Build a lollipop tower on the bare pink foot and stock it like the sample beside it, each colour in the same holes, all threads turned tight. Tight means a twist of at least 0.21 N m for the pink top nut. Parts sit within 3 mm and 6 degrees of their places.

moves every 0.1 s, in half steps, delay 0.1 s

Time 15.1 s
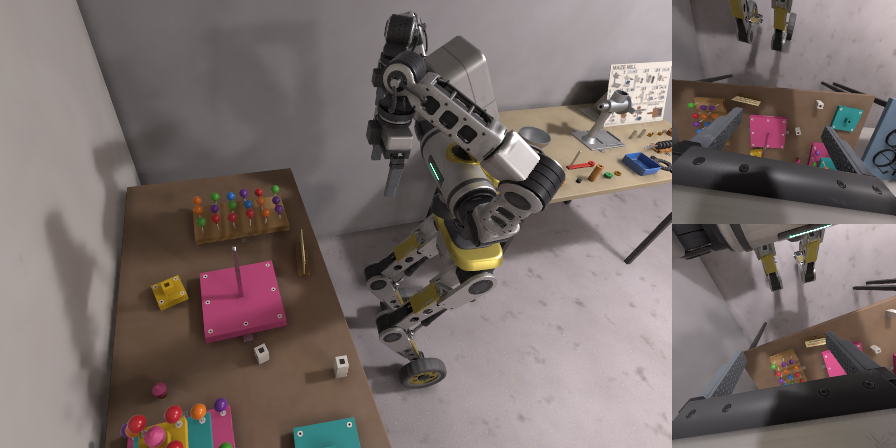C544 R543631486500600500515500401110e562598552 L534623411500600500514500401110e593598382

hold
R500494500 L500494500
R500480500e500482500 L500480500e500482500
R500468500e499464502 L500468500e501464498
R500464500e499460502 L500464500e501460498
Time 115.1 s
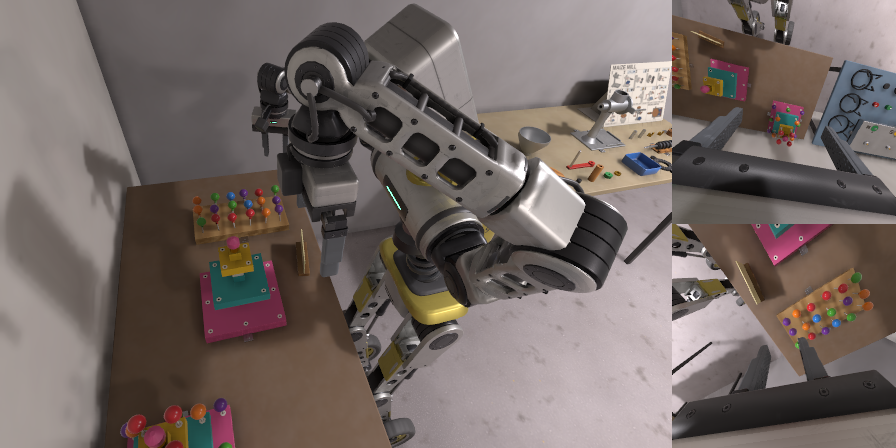C544 R472660474500600500400500503039e509635527 L501590335500600500529500404110e563566316

hold
R498530511501498498497
R496562521503498499500e562404525
R495580530503498499500
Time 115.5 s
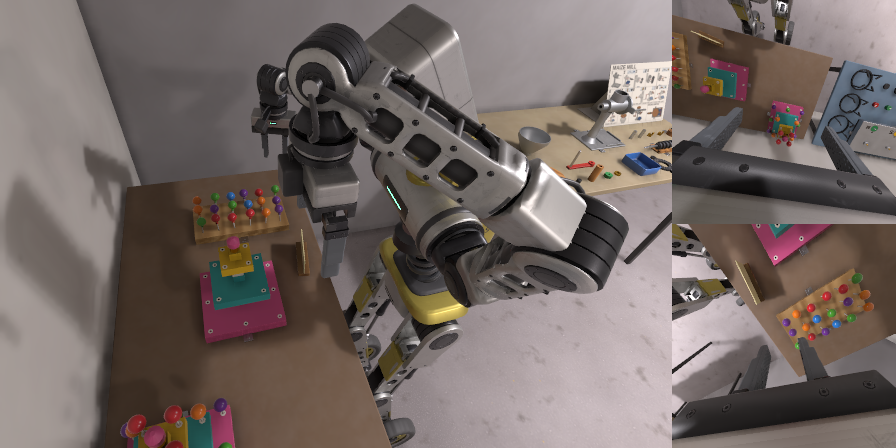C544 R471664475501600501400501502036e515626530 L501590335500600500529500404110e563566316

R495588535503496499500
R493594538503496499500
R492596535503496499500
R492594535503496499500
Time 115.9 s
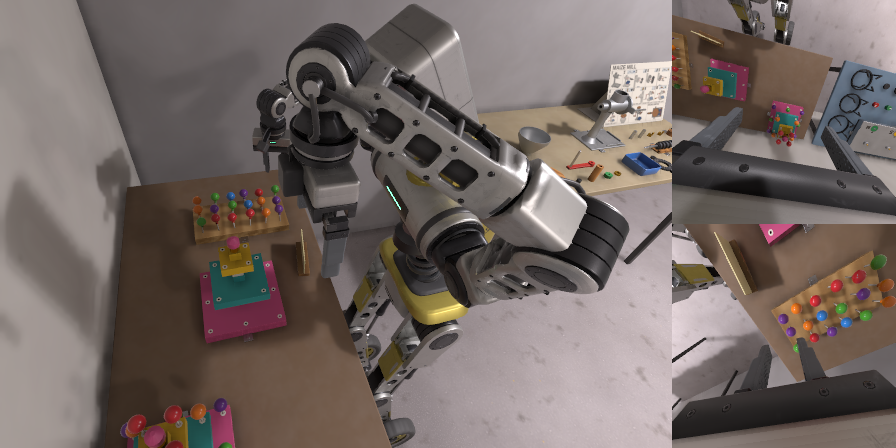C544 R470687484502600504400502499036e519617531 L501590335500600500529500404110e563566316

R495594535504498498500
R496592533504498498500
R495590530503496499500
R496578521
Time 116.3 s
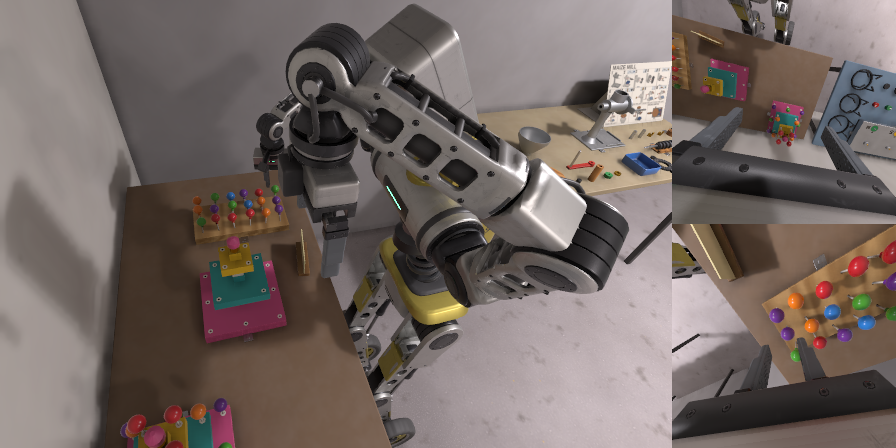C544 R469705490504600506400504497036e517623530 L501590335500600500529500404110e563566316

R500566512
R501556506
R501548503
R502528501
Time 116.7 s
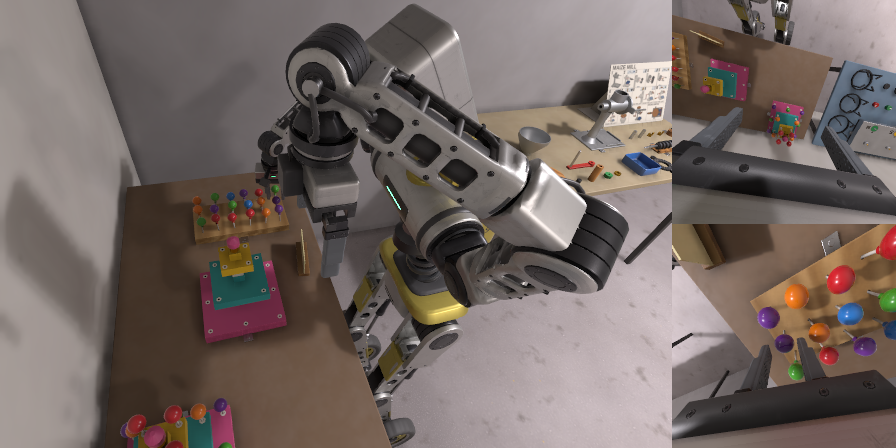C544 R469719493503600506400504496036e515630530 L501590335500600500529500404110e563566316

hold
hold
hold
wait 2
R500500500500500500487
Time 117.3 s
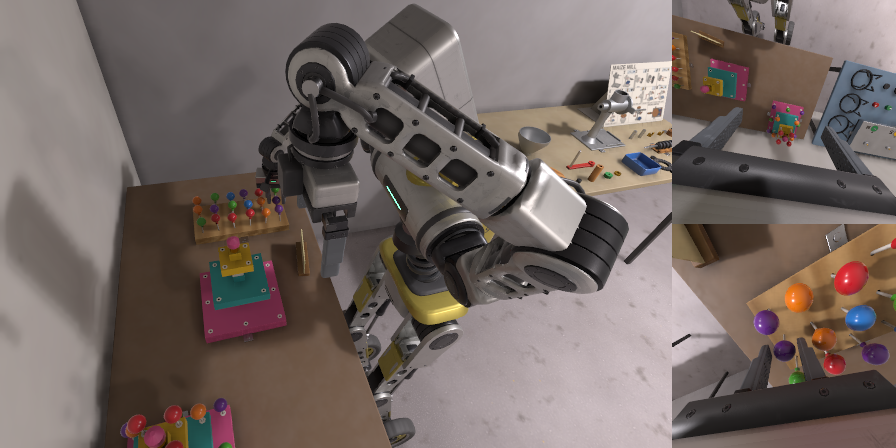C544 R469721493503600506400503496036e515631530 L501590335500600500529500404110e563566316

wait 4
R500500500500500500497
hold
hold
R499468497
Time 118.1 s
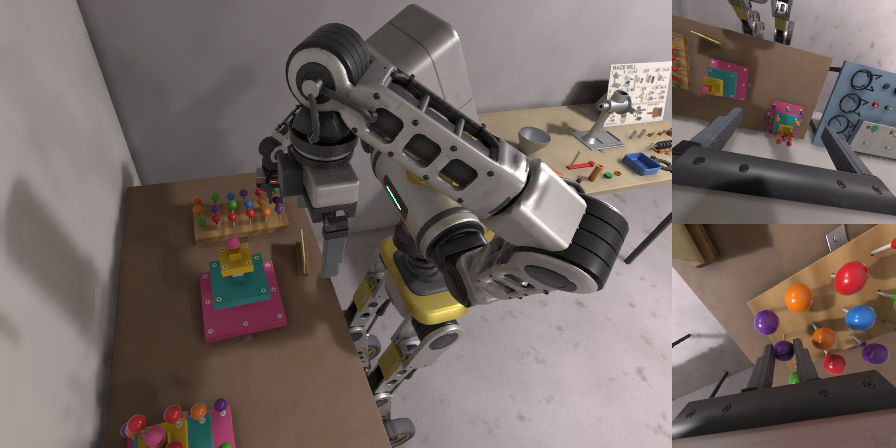C544 R469721493503600506400503496026e515631530 L501590335500600500529500404110e563566316

R497434493
R495412492
R492406490500498500500
R474412474500496500500
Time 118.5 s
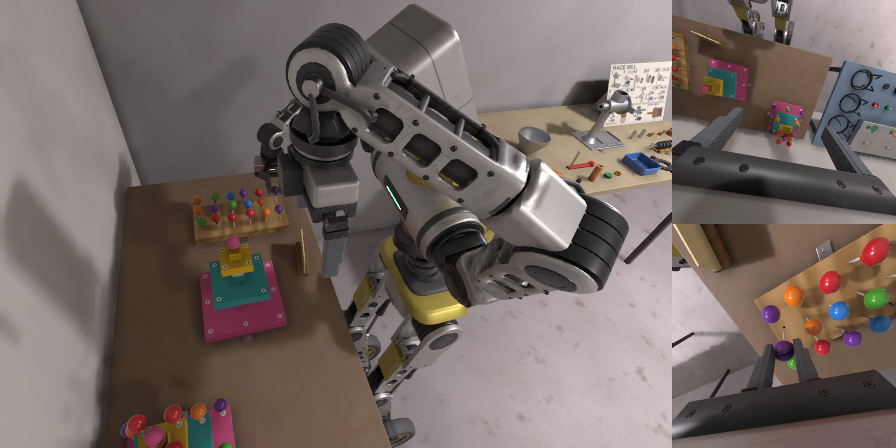C544 R467701491503600507400503495026e517621530 L501590335500600500529500404110e563566316

R450430455498494499500
R434460440498494499500e440628475
R425484432497494501500e422634451
R419496426e413616429
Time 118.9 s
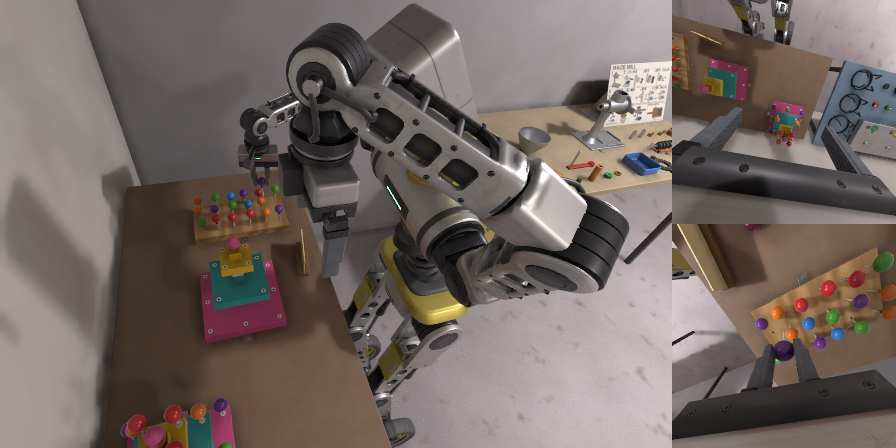C544 R455693479503600505400503491026e506643525 L501590335500600500529500404110e563566316

R418500423500496500500e411586416
R420502421500494500500e416540419
R420502421499494502500e421508422
R418500423499496502500e429500420
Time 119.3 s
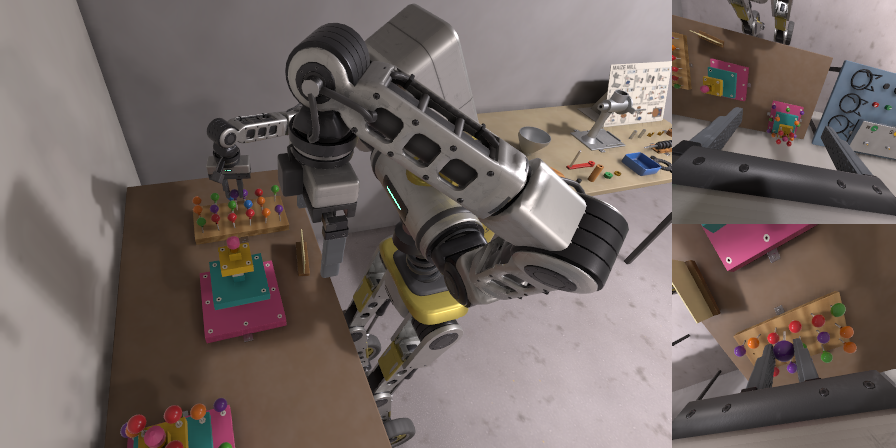C544 R435693460503600504401503487026e488654507 L501590335500600500529500404110e563566316

R419500426499496502500e435502412
R419502426499494502500e442500407
R418502423498494503500e447490403
R418502423498496503500
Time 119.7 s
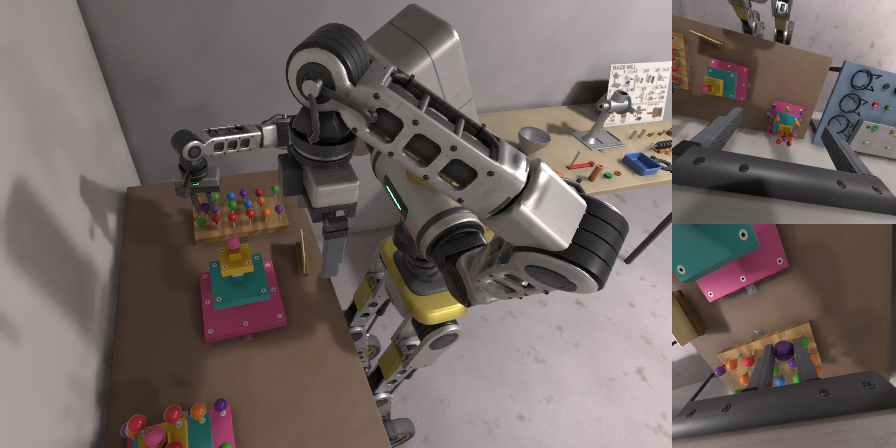C544 R420693446503600504401503484026e474653487 L501590335500600500529500404110e563566316

R420504424498496503500
R430506423499496502500
R445504423499496502500
R469506417498494503500
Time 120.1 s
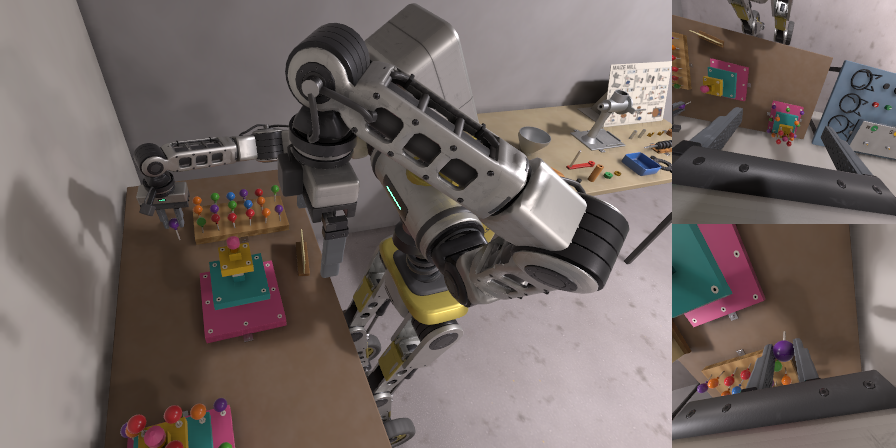C544 R405693429502600503402503481026e467645461 L501590335500600500529500404110e563566316

R502512407498494503500
R532516404498496503500
R554516411499496502500
R566514417497494501500e508532495
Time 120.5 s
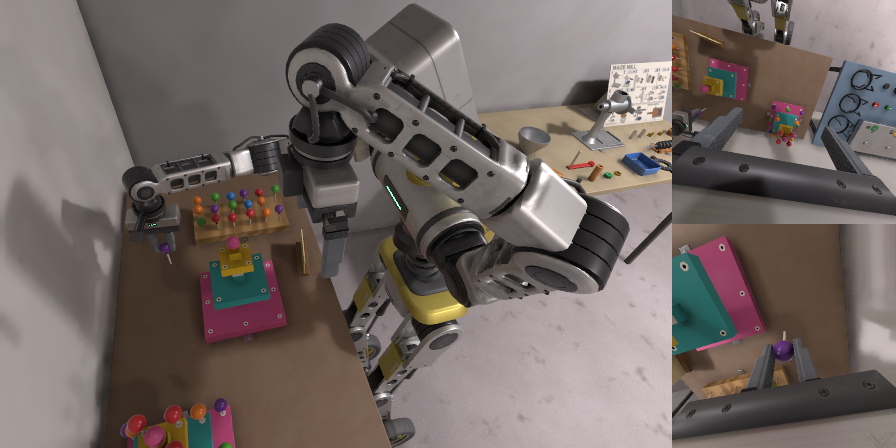C544 R412696406501600502403501476026e468647450 L501590335500600500529500404110e563566316

R573514418e509530494
R573514418498496499500e512526484
R573514418498494499500
R573514418
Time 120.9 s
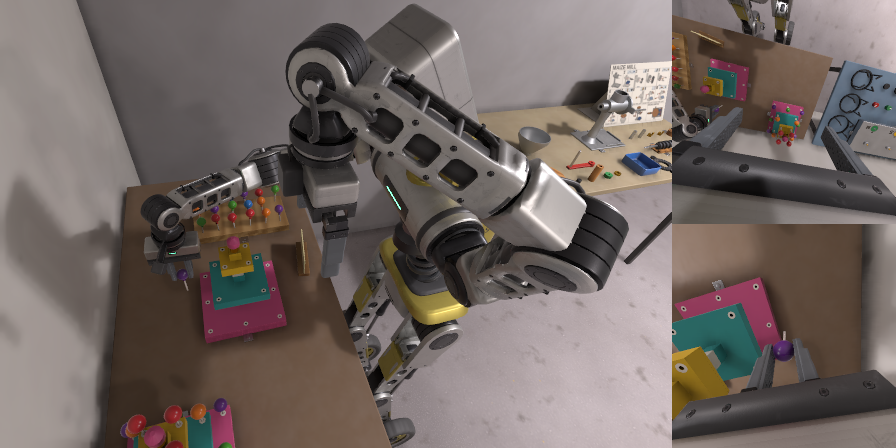C544 R426699391500600501404501473026e470653446 L501590335500600500529500404110e563566316

R572514420497496501500
R556524436
R532542464500498500500
R513542487
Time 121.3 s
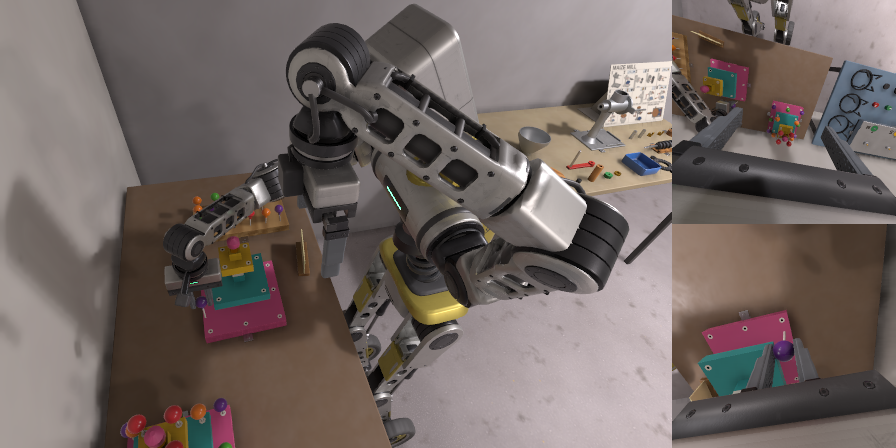C544 R438705377500600500404500471026e474658439 L501590335500600500529500404110e563566316

R503520495
hold
hold
hold
Re494490506
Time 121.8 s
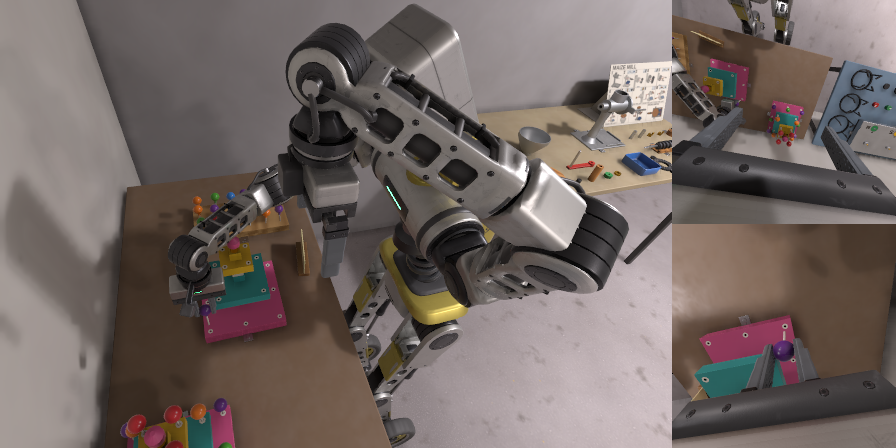C544 R439707377500600500404500471026e475659439 L501590335500600500529500404110e563566316

Re486476510
Re484468511
Re485464512
Re486464508
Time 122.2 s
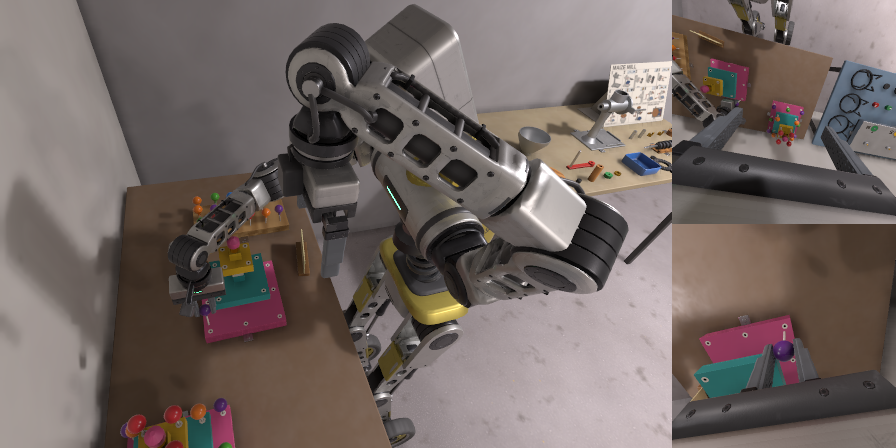C544 R439707377500600500404500471026e472653441 L501590335500600500529500404110e563566316

Re488466504
Re490464505
Re492468502
hold
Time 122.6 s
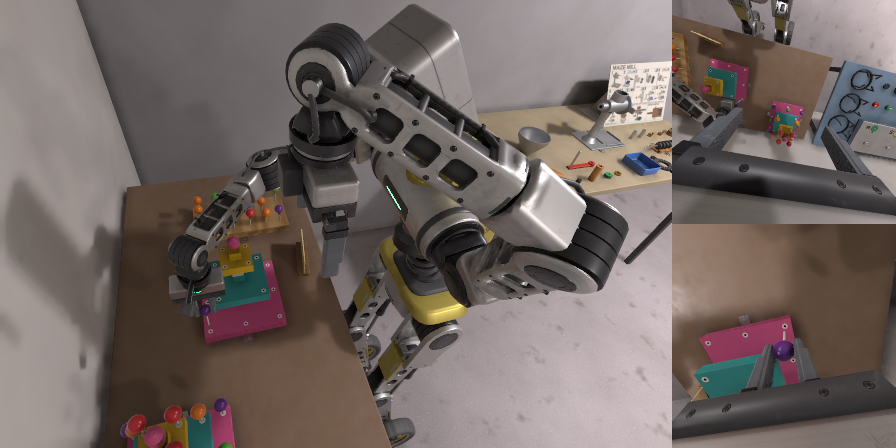C544 R439707377500600500404500471026e469645442 L501590335500600500529500404110e563566316

hold
hold
hold
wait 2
R499520502
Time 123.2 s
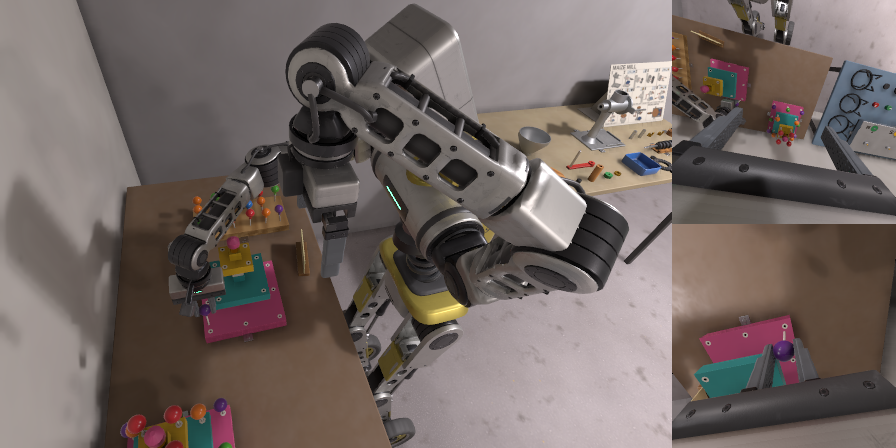C544 R439707377500600500404500471026e469645442 L501590335500600500529500404110e563566316

R499540502
R499542502
R500532500
R501526498
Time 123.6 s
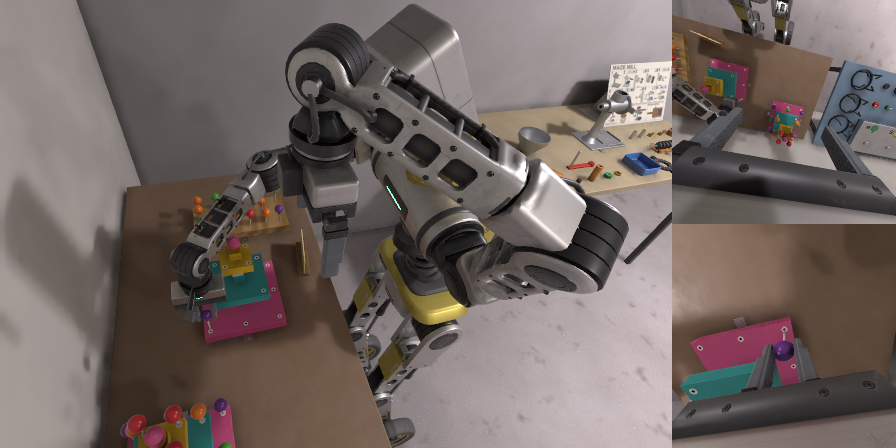C544 R438715377500600500404500471026e471649441 L501590335500600500529500404110e563566316

R500522500
R498518499502500501500
R499516497506500501500
R499514497509500501500
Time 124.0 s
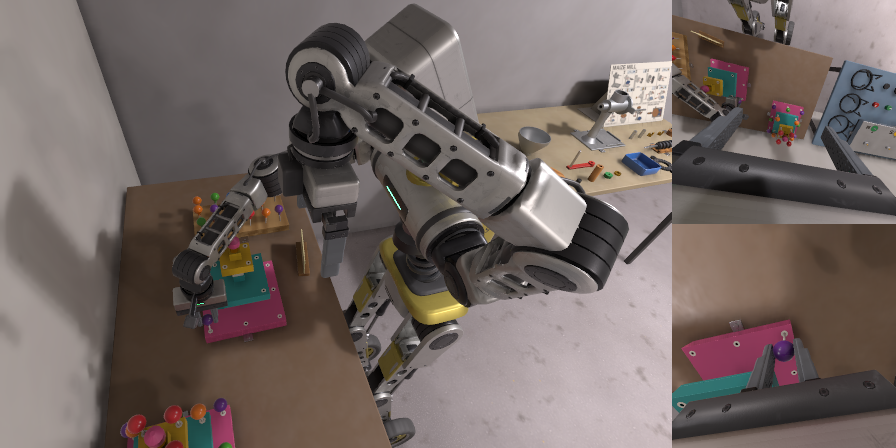C544 R438719377500600502404500471026e472651438 L501590335500600500529500404110e563566316

R501510498507500500500
R500506500504500500500
hold
hold
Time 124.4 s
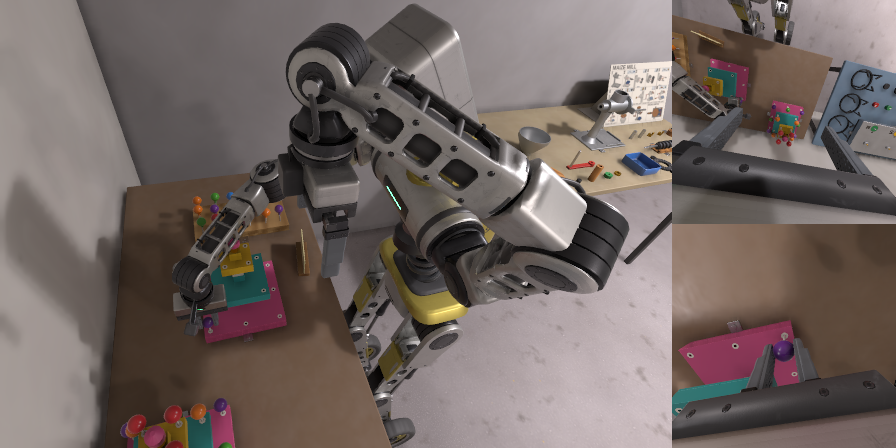C544 R438721376499600506404501471026e473651435 L501590335500600500529500404110e563566316

hold
R500502500500500500510
hold
hold
hold
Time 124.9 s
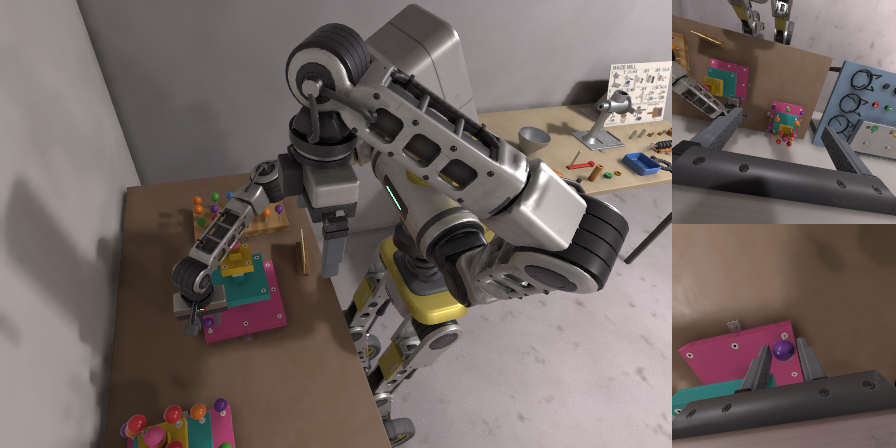C544 R439721376499600506404501471036e473651435 L501590335500600500529500404110e563566316

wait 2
R499464502e489476510
R497430501500496500500e483460515
R497416501500484500500e483456515
R502422501499472497500e487460513
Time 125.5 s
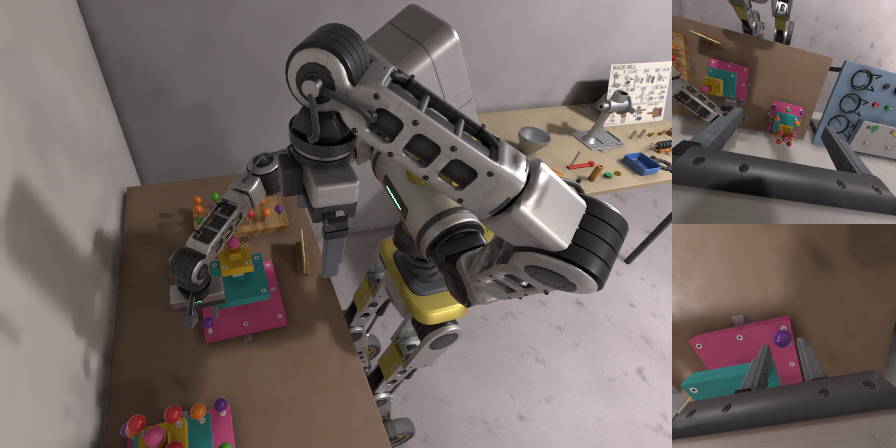C544 R438709377499600506406501466036e470645437 L501590335500600500529500404110e563566316

R497432505499466497500
R494446513499464497500
R491460522498462499500
R485468531498462499500
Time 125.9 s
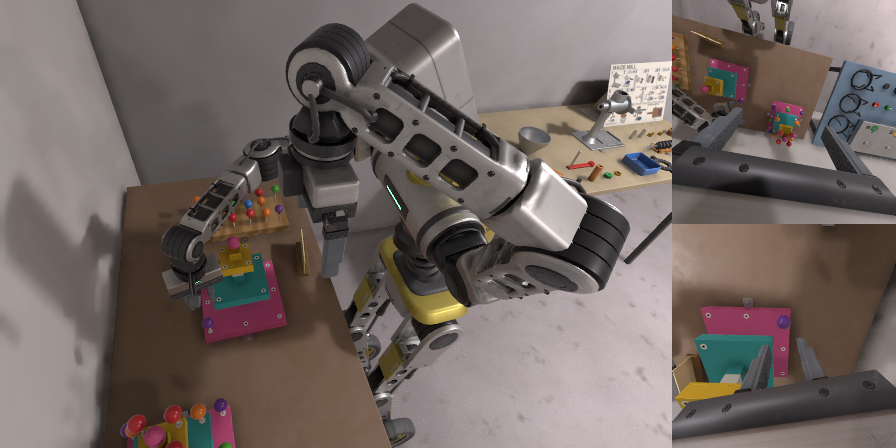C544 R437696379499600505419502442036e468639442 L501590335500600500529500404110e563566316

R478480543498462499500
R475492551499462497500
R474498557499462497500
R472500560498462499500
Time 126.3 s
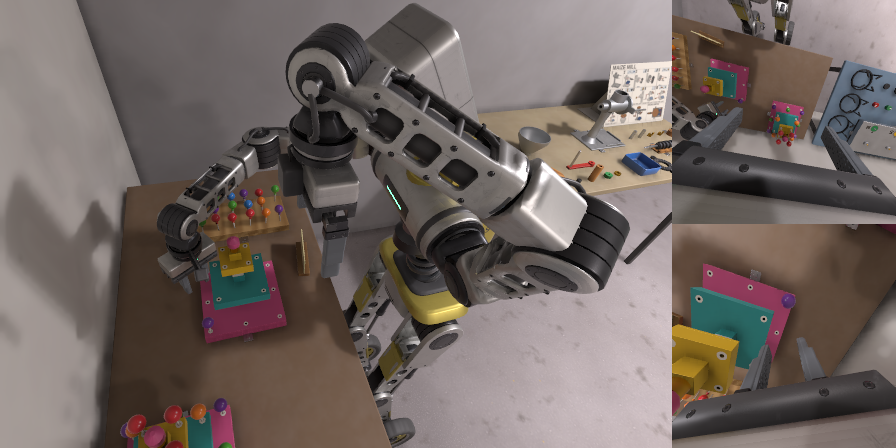C544 R431694392499600503442502419036e466637452 L501590335500600500529500404110e563566316

R472500560498464499500
R472500560500464500500e497492546
R471502557500462500500
R470500559498462499500
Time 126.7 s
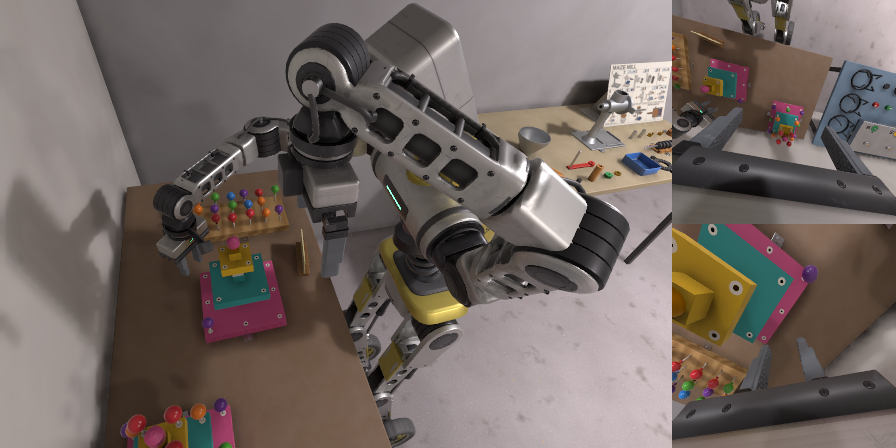C544 R425694404498600502467501406036e466637462 L501590335500600500529500404110e563566316

R472500560498462499500
R472500560500462500500
R473500558500462500500
R473500558500462500500
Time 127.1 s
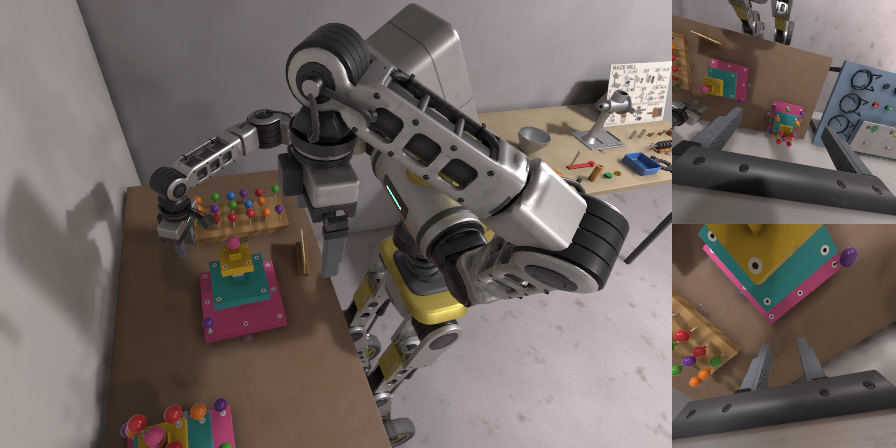C544 R419694418498600501495501400036e466637471 L501590335500600500529500404110e563566316

R472500560499462502500
R470500559499462502500
R472500560500462500500e506494528
R472502560500462500500e506492525
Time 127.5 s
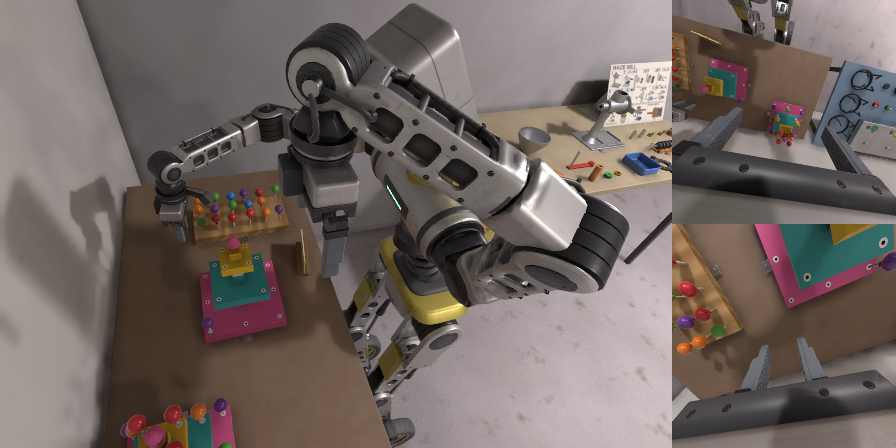C544 R413694431498600499524500403036e468636478 L501590335500600500529500404110e563566316

R472500560499462502500
R472500560499462502500
R475500560500462500500
R480502558500462500500
